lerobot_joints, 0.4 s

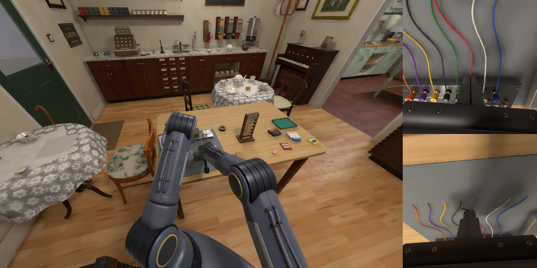R joints -52 77 -11 61 -11 28 14, 518 294 788, 37 33 -87, -67 74 0, 0. L joints 0 54 -37 66 9 41 10, 625 435 790, 24 17 -95, -58 81 0, 1. Torso joints 435. Camera 48 42 1457, 66 35 -66, 47 -88 0
{"right_j1.pos": -52.1, "right_j2.pos": 76.6, "right_j3.pos": -11.1, "right_j4.pos": 60.8, "right_j5.pos": -11.4, "right_j6.pos": 28.2, "right_j7.pos": 14.4, "right_grip.pos": 0, "left_j1.pos": 0.5, "left_j2.pos": 54.2, "left_j3.pos": -36.6, "left_j4.pos": 66.5, "left_j5.pos": 8.8, "left_j6.pos": 40.7, "left_j7.pos": 9.9, "left_grip.pos": 1, "t1.pos": 434.7}

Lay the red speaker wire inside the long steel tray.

{"right_j1.pos": -53.4, "right_j2.pos": 73.4, "right_j3.pos": -12.1, "right_j4.pos": 68.0, "right_j5.pos": -11.6, "right_j6.pos": 24.5, "right_j7.pos": 15.4, "right_grip.pos": 2, "left_j1.pos": -1.3, "left_j2.pos": 52.6, "left_j3.pos": -37.1, "left_j4.pos": 70.5, "left_j5.pos": 8.4, "left_j6.pos": 38.6, "left_j7.pos": 10.4, "left_grip.pos": 2, "t1.pos": 434.7}
